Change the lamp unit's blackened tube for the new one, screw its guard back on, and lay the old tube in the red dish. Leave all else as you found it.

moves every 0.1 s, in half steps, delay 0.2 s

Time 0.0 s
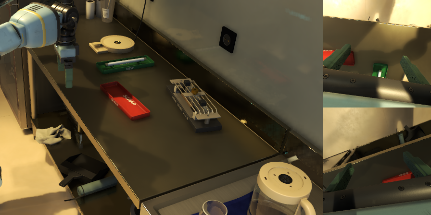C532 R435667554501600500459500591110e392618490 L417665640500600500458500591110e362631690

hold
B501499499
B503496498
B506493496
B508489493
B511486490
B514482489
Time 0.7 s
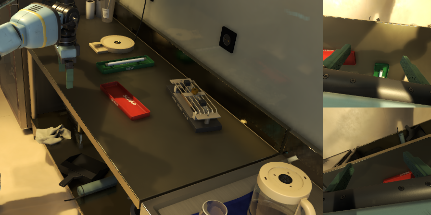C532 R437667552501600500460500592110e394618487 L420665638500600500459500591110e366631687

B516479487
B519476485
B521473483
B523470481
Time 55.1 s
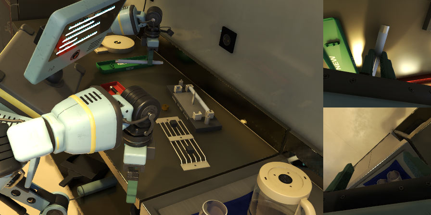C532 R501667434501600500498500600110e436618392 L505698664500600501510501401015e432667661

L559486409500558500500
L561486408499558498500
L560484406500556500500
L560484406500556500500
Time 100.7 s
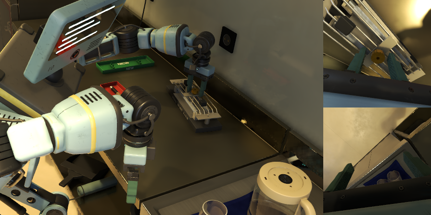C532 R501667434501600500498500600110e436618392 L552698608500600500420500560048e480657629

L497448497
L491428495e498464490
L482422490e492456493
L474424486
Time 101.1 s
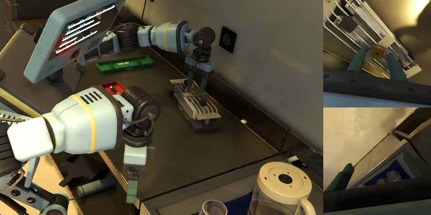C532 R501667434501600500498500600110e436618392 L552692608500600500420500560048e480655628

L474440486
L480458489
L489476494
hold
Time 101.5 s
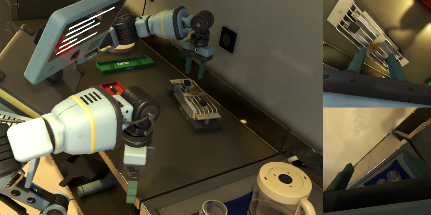C532 R500667434501600500498500600110e436618392 L546675605500600500420500560048e477646627

hold
hold
L500500500
hold
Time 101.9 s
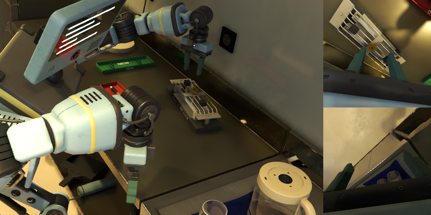C532 R501667434501600500498500600110e436618392 L546673605500600500420500560048e477645627

hold
hold
hold
hold
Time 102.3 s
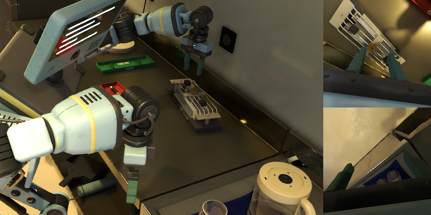C532 R501667434501600500498500600110e436618392 L546673605500600500420500560048e477645627

hold
hold
hold
hold
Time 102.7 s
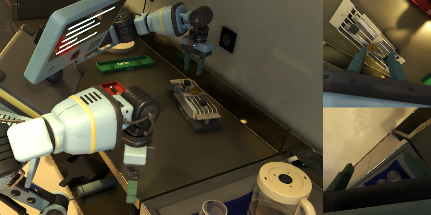C532 R501667434501600500498500600110e436618392 L546673605500600500420500560048e477645627

hold
hold
hold
hold
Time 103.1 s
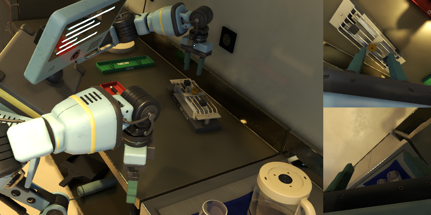C532 R501667434501600500498500600110e436618392 L546673605500600500420500560048e477645627

hold
hold
hold
hold
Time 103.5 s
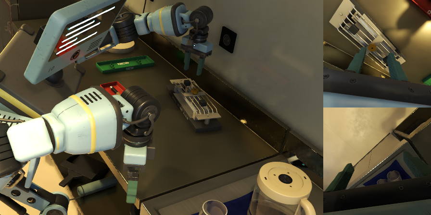C532 R501667434501600500498500600110e436618392 L546673605500600500420500560048e477645627

done
